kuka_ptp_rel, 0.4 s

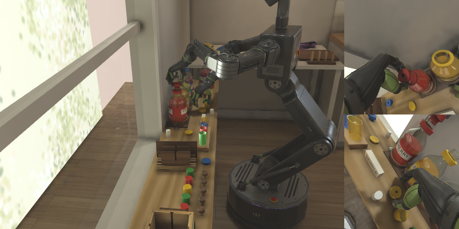R joints 72 -4 -98 90 -138 60 -124, 382 205 63, -1 1 -100, 65 76 0, 62, tips 15 8 124, 24 85 125, 6 85 125, -10 40 66, -22 39 60. L joints 97 77 -91 120 59 -79 65, 461 369 234, 0 4 -100, -94 -34 -1, 35, tips 15 -20 124, 24 -70 126, 6 -68 125, -10 -42 56, -22 -41 51. Torso joints 385. Base. Camera -291 1777 825, 44 -79 -44, -88 -47 -4

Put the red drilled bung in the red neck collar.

R: PTP_REL {A1 0.00, A2 -0.01, A3 0.00, A4 -0.07, A5 0.04, A6 -0.05, A7 -0.05}
R: GRIP(62.3)
L: PTP_REL {A1 -1.04, A2 0.11, A3 -0.45, A4 0.08, A5 -1.05, A6 0.98, A7 0.58}
L: GRIP(21.5)
L: SET_thumb({thumb_x -0.8, thumb_y 15.9, thumb_z 3.4})
L: SET_index({index_x 0.5, index_y -9.0, index_z 2.7})
L: SET_middle({middle_x -0.5, middle_y -8.0, middle_z 2.4})
